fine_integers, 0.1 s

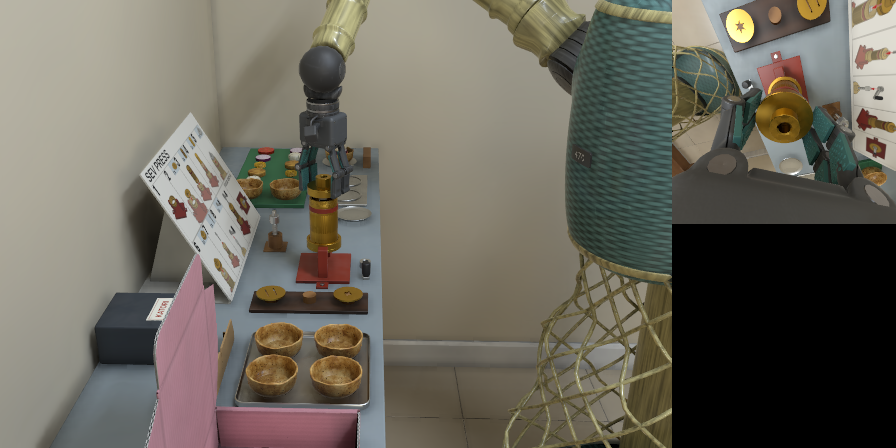R 611 -253 192, 0 0 -100, 66 -75 0, 65. Base. Camera 938 1152 735, -22 -89 -40, -97 24 -1
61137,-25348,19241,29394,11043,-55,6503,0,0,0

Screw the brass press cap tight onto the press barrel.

61156,-25403,19107,29402,11031,-53,5929,6,1,-3
